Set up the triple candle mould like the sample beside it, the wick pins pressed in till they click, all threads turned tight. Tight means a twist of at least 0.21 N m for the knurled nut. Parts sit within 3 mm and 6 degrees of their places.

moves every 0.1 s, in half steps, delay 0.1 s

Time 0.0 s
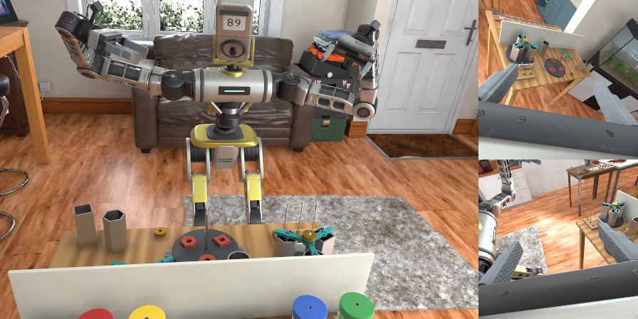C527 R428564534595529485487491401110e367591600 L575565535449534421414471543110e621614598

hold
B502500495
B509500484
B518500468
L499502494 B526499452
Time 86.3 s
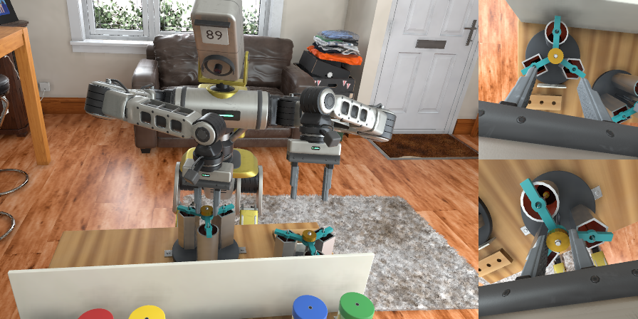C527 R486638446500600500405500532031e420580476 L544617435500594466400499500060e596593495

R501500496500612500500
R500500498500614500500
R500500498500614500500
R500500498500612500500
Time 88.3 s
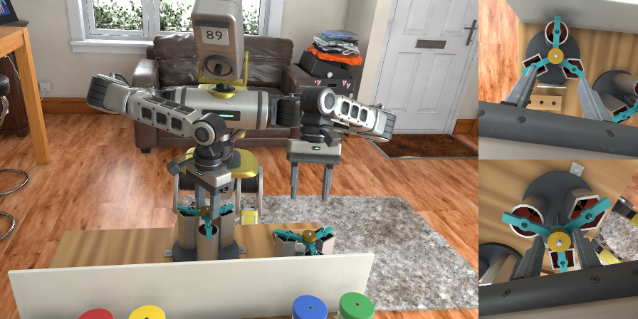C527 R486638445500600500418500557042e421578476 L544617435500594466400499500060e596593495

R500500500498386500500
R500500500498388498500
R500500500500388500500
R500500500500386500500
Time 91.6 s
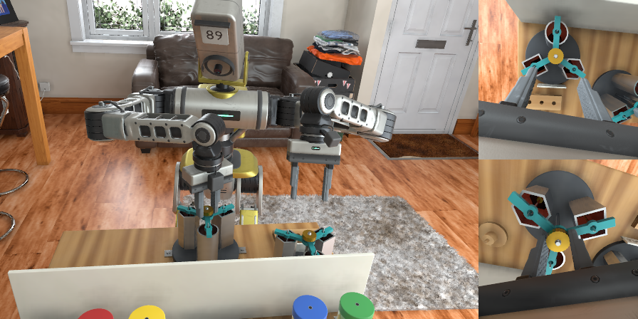C527 R486638445501600500591499542030e419592472 L544617435500594466400499500060e596593495

R500500500500614500500
R500500500500612500500
R500500500502612500500
R502500500502612500500
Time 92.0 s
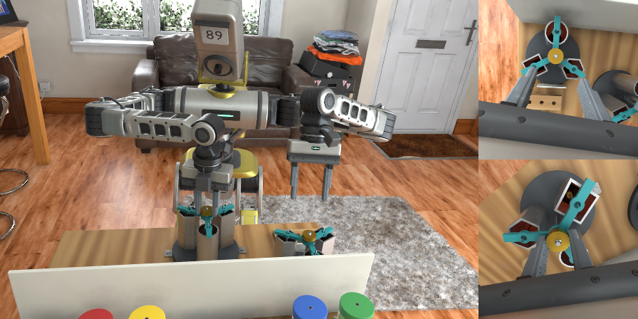C527 R486638445501600500593499462030e419591473 L544617435500594466400499500060e596593495

R502500500502612500500e503484503
R502500500500612500500
R502500500500614500500
R502500500500614500500
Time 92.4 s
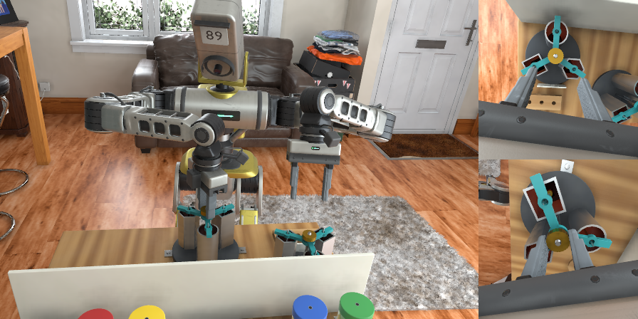C527 R485638445501600500535500406030e419588473 L544617435500594466400499500060e596593495

R502500500500612500500
R504500499502612500500
R503500497502612500500
R503500497502614500500e505480505
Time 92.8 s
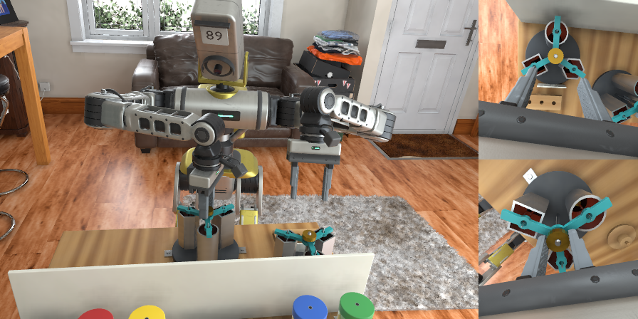C527 R486638446500600500455500411030e419586474 L544617435500594466400499500060e596593495

R503500497500614500500
R502500498500612500500
R502500498500612498500
R501500496500612500500
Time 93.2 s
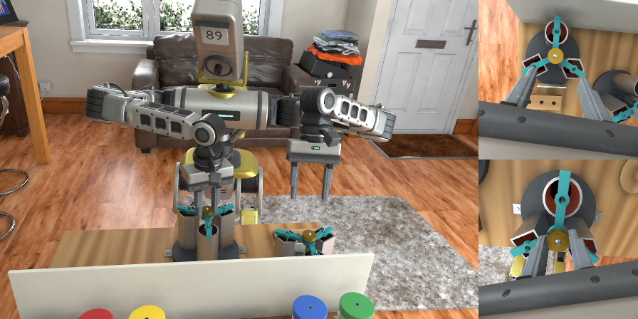C527 R486638446500600500404500472030e420582475 L544617435500594466400499500060e596593495

R501500496500614500500
R501500496500614500500
R501500496500612500500
R501500496500612500500
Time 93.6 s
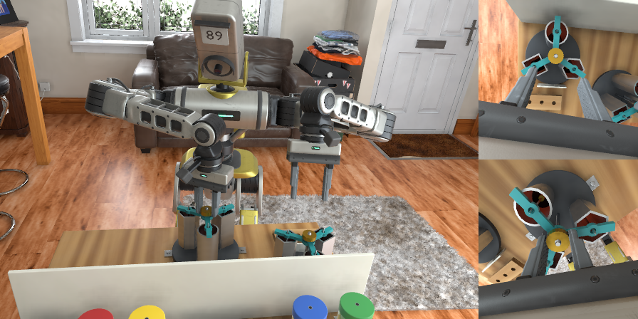C527 R486638446500600501420500560030e421579476 L544617435500594466400499500060e596593495

R499500496500590500500
R500500498498548500500
hold
hold
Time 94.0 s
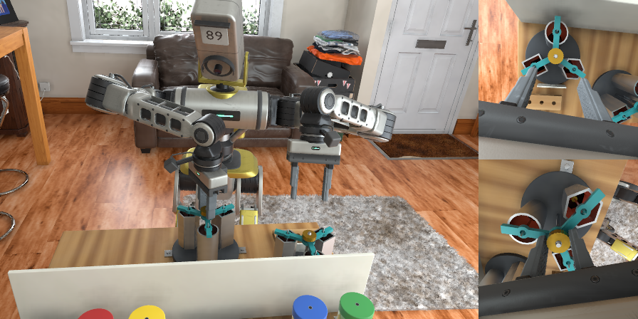C527 R486638445500600500449500586031e421577477 L544617435500594466400499500060e596593495

R502500500500504500511
hold
hold
hold
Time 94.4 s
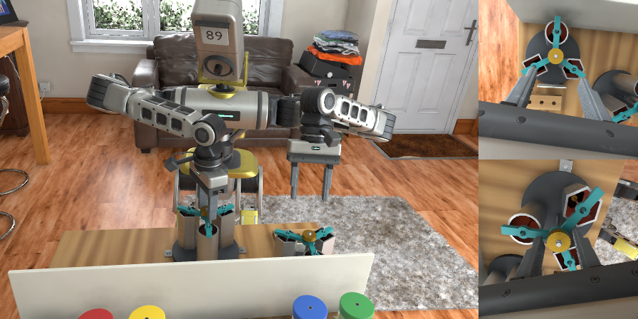C527 R486638445500600500450500587042e421577477 L544617435500594466400499500060e596593495

R500496500e501492504
R500480500
R500462500500498500515
R495440505496488499500
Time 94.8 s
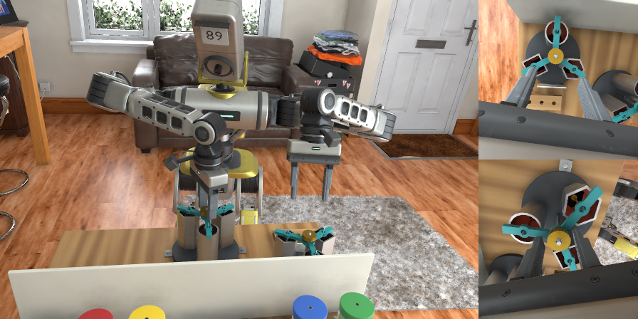C527 R486635445500600500451500587044e422574478 L544617435500594466400499500060e596593495

R491428514492476500500
R486434521486464501500
R485452526484454502500
R483468526482450502500
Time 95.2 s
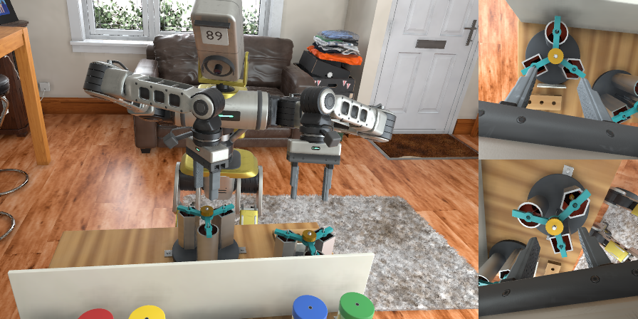C527 R483621449501600491430507572057e416568482 L544617435499594466400499500060e596593495

R484474528482452500500
R484478528482452500500
R484480528484452502500
R486480528484452502500
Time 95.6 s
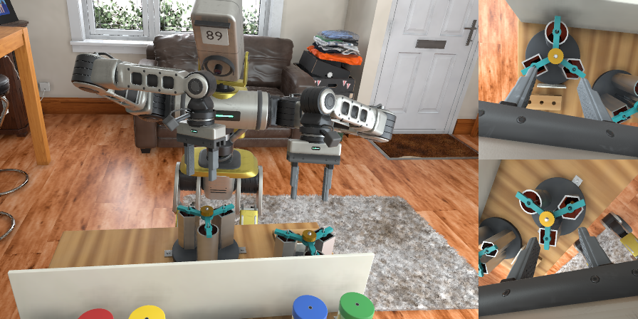C527 R480616455505598480412514545057e407567487 L544617435499594466400499500060e596593495

R486480528482452500500
R488482527484454500500
R489484525486460501500
R492488518490472500500e475498516
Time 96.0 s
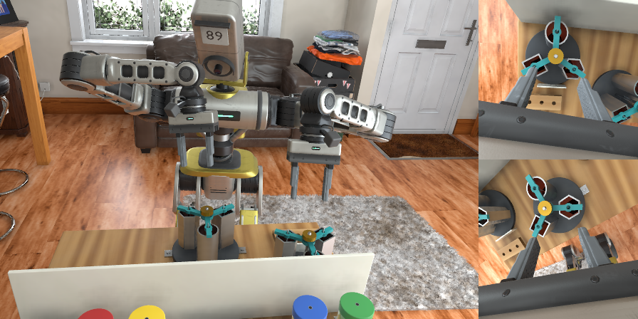C527 R478612461514595471402517510057e399568490 L544617435499594466400499500060e596593495

R494492512494482501500
R497496505498490500500
hold
R500500500500500500500
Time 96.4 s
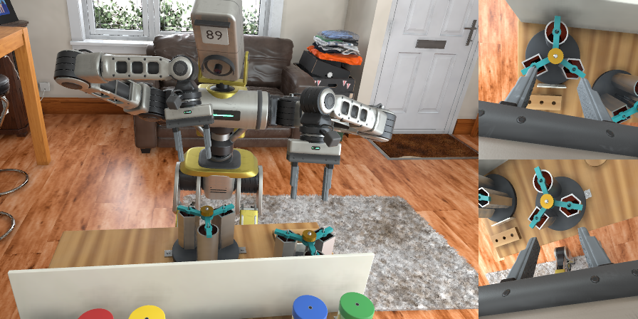C527 R477611463517593469401517497057e396568492 L544617435499594466400499500060e596593495

hold
hold
hold
hold
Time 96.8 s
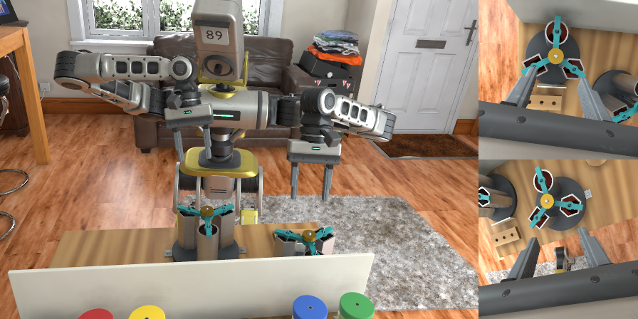C527 R477611463517593469401517497057e397567492 L544617435500594466400499500060e596593495

hold
hold
hold
hold
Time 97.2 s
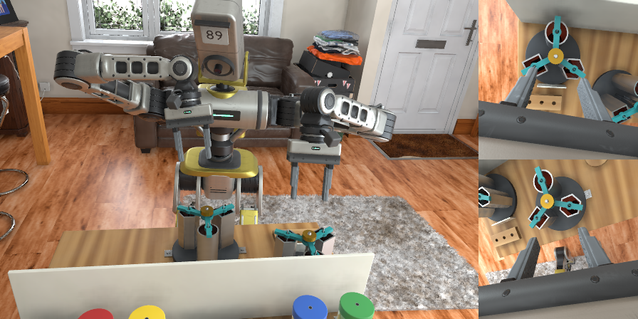C527 R477611463517593469401517498057e397567492 L544617435500594466400499500060e596593495

done
